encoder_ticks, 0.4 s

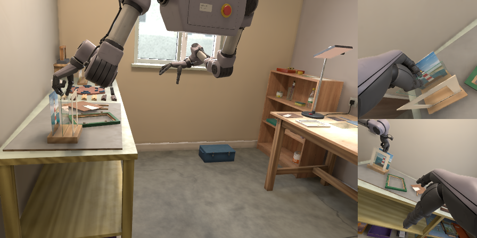R joints 23 9 86 69 -89 -57, 538 -133 262, -1 45 -89, 34 84 42, 96, tips 15 -12 123, 26 105 124, 5 106 125, -16 106 122, -40 102 103. L joints -17 28 116 -10 -94 84, 332 479 222, 0 0 -100, -25 -97 0, 6, tips 15 -37 125, 21 -58 125, 5 -57 125, -11 -40 67, -27 -37 60. Torso joints 768. Base. Camera -949 560 496, 85 -45 -29, -44 -89 8
2308,2146,3030,2830,1038,1398,96,15,-12,123,26,105,124,5,106,125,-16,106,122,-40,102,103,1856,2364,3373,1930,977,3002,6,15,-37,125,21,-58,125,5,-57,125,-11,-40,67,-27,-37,60,768,0,0,2048

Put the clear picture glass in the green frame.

2308,2146,3030,2830,1038,1398,96,15,-12,123,26,105,124,5,106,125,-16,106,122,-40,102,103,1856,2364,3373,1931,977,3002,0,16,-47,123,21,-51,124,5,-52,124,-11,-40,66,-27,-38,60,768,0,0,2048
